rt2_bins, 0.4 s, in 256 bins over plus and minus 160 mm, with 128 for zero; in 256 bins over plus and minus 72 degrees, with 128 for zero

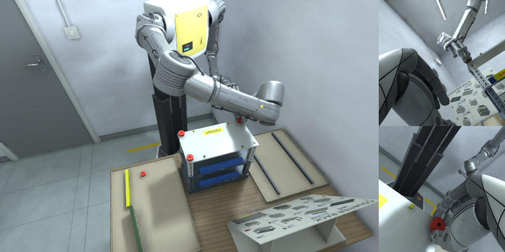R 536 -129 274, -1 0 -100, -89 46 1, 16, tips 16 34 133, 26 67 135, 6 65 134, -12 46 60. L 369 80 163, 75 -52 -42, -34 24 -91, 19, tips 12 -8 134, 22 -42 120, 5 -43 116, -11 -41 115. Base. Camera 825 -733 871, -50 50 -71, 72 70 -2

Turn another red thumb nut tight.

0 128 129 128 128 128 126 251 128 127 128 128 128 128 128 128 128 128 128 128 128 128 128 128 128 128 209 128 128 128 128 128 128 128 128 128 128 128 128 128 128 128
